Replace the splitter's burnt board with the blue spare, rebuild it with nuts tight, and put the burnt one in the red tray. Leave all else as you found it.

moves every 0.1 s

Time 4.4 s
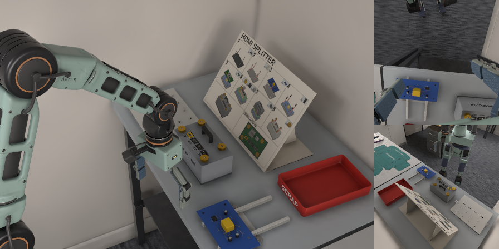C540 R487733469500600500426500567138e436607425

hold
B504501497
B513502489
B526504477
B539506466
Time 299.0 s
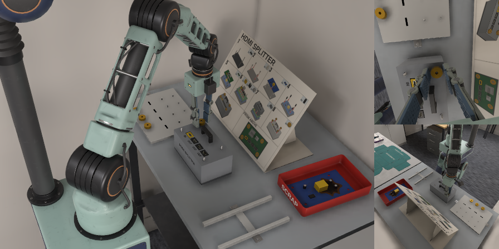C540 R515750564500600501581499559031e486626501

R500500500500441499500
R500500500500441499500
R499500500500441500500
R500500500500441500500
R500500500500441499500e519505491
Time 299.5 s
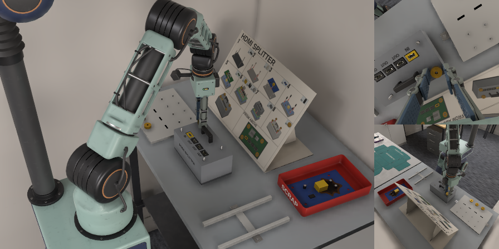C540 R515750564500600501470499595031e495627496

R500500500500441499500
R500500500500441500500
R500500500500442500500
R500500500500442499500
R499500500500441499500
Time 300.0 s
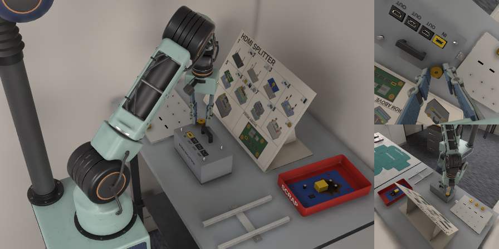C540 R515750564500600501401500514031e504630492

R499500500500441500500
R500500499500441500500e520511491
R501500499500442499500
R500500500500442499500
R499500500500441500500
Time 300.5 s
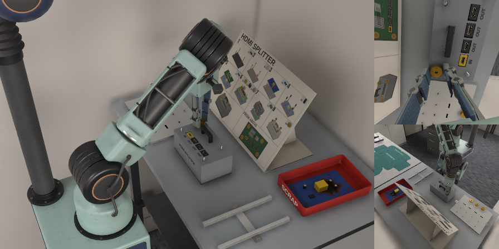C540 R515749564500600501444501417031e514636488

R500500500500441500500e518515492
R501501500500441499500
R501501500500441499500
R500500500500441500500
R500500500500441500500e515517493
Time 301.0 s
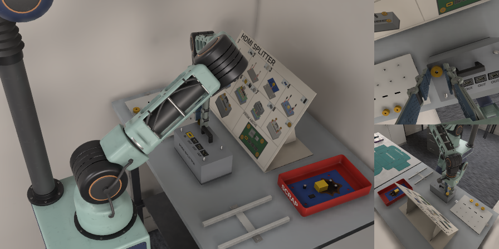C540 R515750564500600500540500409031e522644484

R500500500501441499500
R500500500501445499488
R500500499500466500500
R500500500500488500500
R500500500500498500500
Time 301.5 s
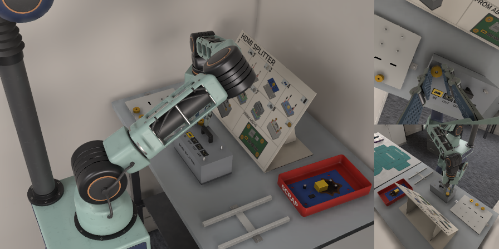C540 R515749564500600501592500461024e527649482

R500500500500504500500
R500501500500525500495e497496502
R500501500500548501500
R500501500500557501500
R499501500499559501500
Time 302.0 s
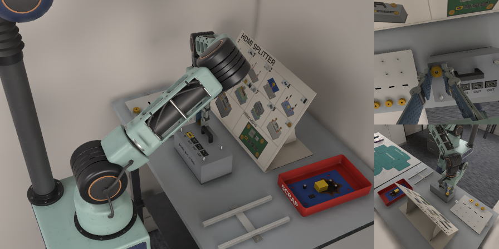C540 R515749564500600501545501411023e523645483

R499501500499559501500
R499501500500560501500e487487506
R499501500500559501500
R499501500500559501500
R499501500500559501500
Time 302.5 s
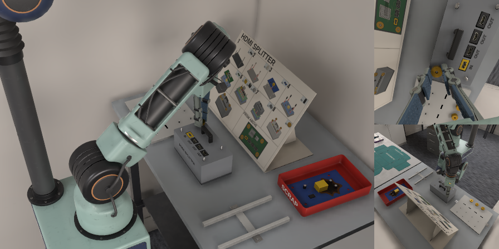C540 R515750564500600501439501421023e515637487

R499501500499559501500
R499501500499559501500e485492508
R499501500499559501500
R499501501500559501500
R499501501500558501500
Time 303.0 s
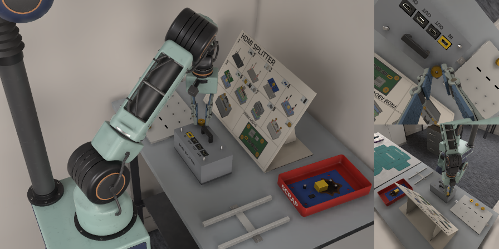C540 R515750564500600501402500521023e506631491

R499501501500559501500
R499501501500559501500
R499501501500559501500e487496508
R500501501500559501500
R500501501500559501500
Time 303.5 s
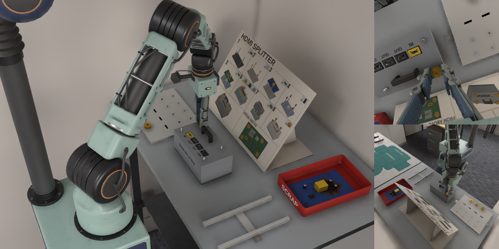C540 R515750564500600500477500597023e497628496

R500501501500560501500
R500501501500559501500
R500501500500558501500
R500501500500559500500
R500501500500555500510
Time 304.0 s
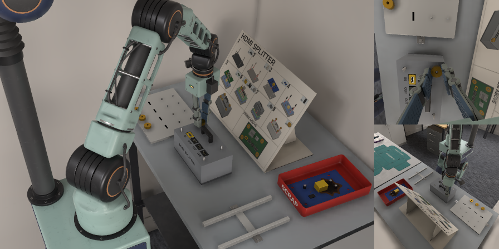C540 R515750564500600501570500571023e487626500

R500501501500534500507
R500501501500512500500
hold
hold
hold
R500500500500474499500e510500495
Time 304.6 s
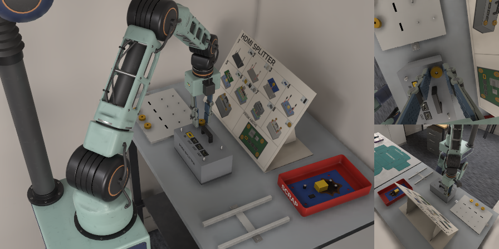C540 R515750564500600501588500547031e485626502

R500500500500450499500
R501500499500442500500
R500500500500441500500
R499500500500440499500
R500500500500442499500
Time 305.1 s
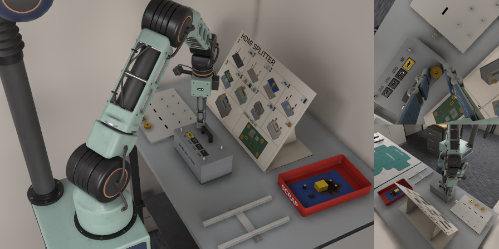C540 R515750564500600501503499600031e493627497

R500500500500442500500
R500500500500441500500e519506490
R500500500500441500500
R500500500500441499500
R500500501500441499500
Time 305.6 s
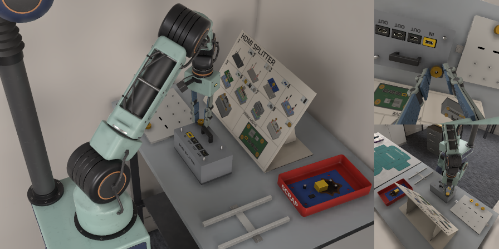C540 R515750564500600501411500546031e503630493

R499500500500441500500
R500500500500441500500e520510490
R500500499500442500500
R500500499500441499500
R500500500500441499500
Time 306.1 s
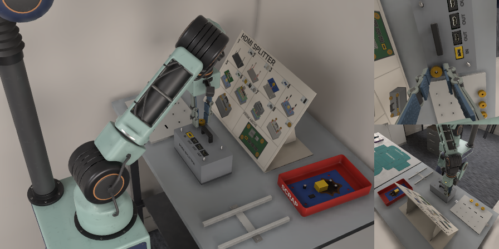C540 R515750564500600500420500440031e512635488

R499501500500441500500
R500500500500441500500e518515492
R501500500500442499500
R501500500501442499500
R500501500500441500500
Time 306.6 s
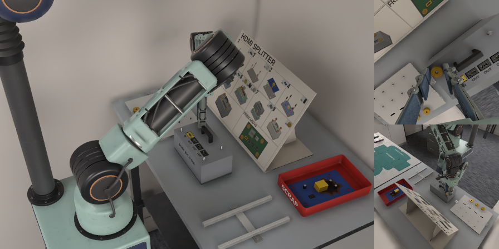C540 R515750564500600501519501402031e521642484

R500500499500441500500e515517494
R500500500500441499500
R500500500500445499488
R500501500500466500500
R500500500500488500500
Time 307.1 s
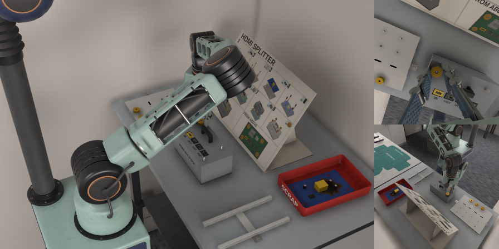C540 R515750564500600500592500460025e527649482

hold
R500500500500504500500
R500500500500525501500e497496501
R500500500500548501500
R500500500500557500500e489486504
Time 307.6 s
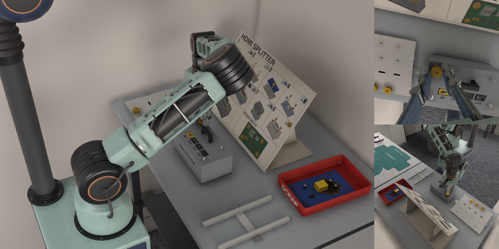C540 R515750564500600500579500439025e525647483

R500500500500559500500
R500500500500560501500
R499501500500559501500
R499501500500559500500e486487506
R499501500499559500500
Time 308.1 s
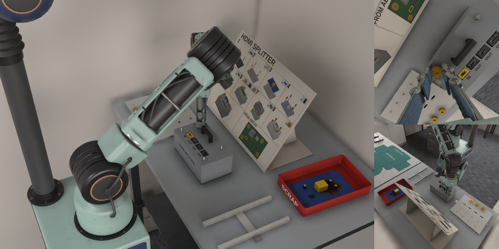C540 R515750564500600501479501402025e517639486

R499501500500558501500
R499501500500559501500
R499501500499559501500
R499501500499559501500
R499501500500559501500
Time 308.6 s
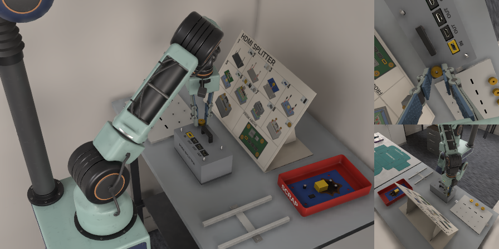C540 R515750564500600501403500476025e508632490

R499501500500559501500e485493507
R499501501500558501500
R499501501500559501500
R499501501500560501500
R500501501500560501500
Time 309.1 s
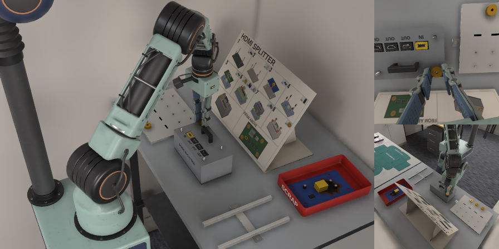C540 R515750564500600501445500584025e498628495

R500501501500559501500
R500501501500559501500e487496507
R500501501500559500500
R500501500500560500500
R500501500500559500500
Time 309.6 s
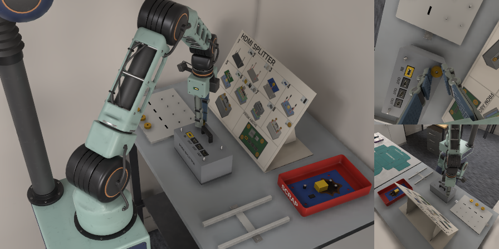C540 R515750564500600501553499585025e489626499

R500501500500554501510
R500501501500533500506
R500500501500512500500
hold
hold
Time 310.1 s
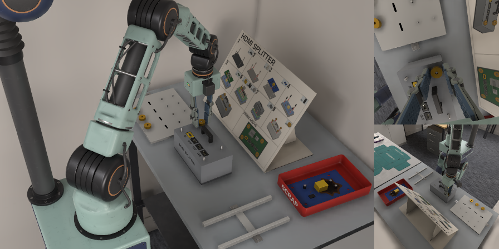C540 R515750564500600501589500546031e485626501

hold
R500500500500474499500
R500500500500450499500e516502492
R501500499500441500500
R501500500500441500500
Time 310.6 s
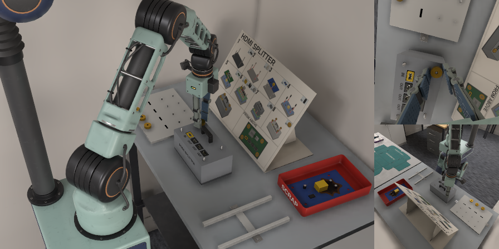C540 R515750564500600501547499588031e490626499

R499500500500441499500
R499500500500440499500
R500500500500442499500
R501500500500441500500e520507491
R499501500500441500500
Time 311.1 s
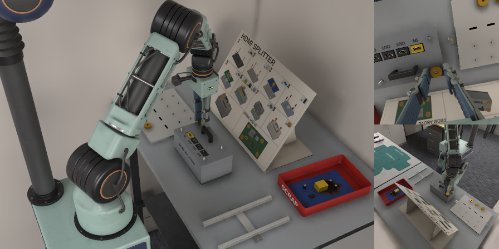C540 R515750564500600501441499581031e499629494

R500500500500441499500
R499500500500442499500
R500500500500441500500
R500500500500440500500e520511491
R500500500500441499500
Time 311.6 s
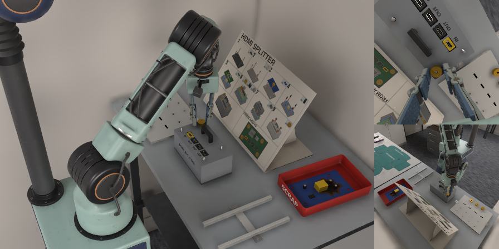C540 R515750564500600501402500481031e509633490

R500500499500441499500
R500500499500441500500
R500501500500442500500e519514492
R500501500500441499500
R500500500500441499500
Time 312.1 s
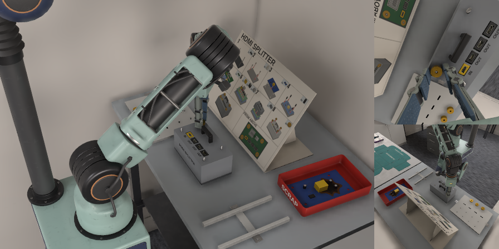C540 R515750564500600500464500407031e518640486

R500500500500441499500
R501500500500441500500e516517493
R500500500500441500500
R501500500500441500500
R500500500500445499483
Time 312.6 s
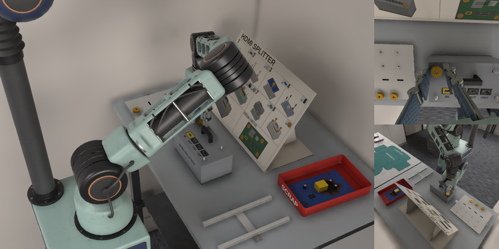C540 R515750564500600500576500435031e525648483

R500501500501466499500
R500500500501488500500
hold
hold
hold
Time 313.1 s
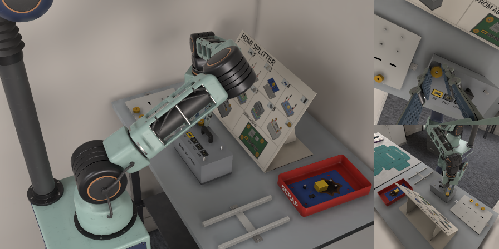C540 R515750564500600501592500461025e527649482

R500500500499504500500e501503500
R500500500499525501500
R500500499500547501500
R499500499500557500500
R499500499500559501500e488485505
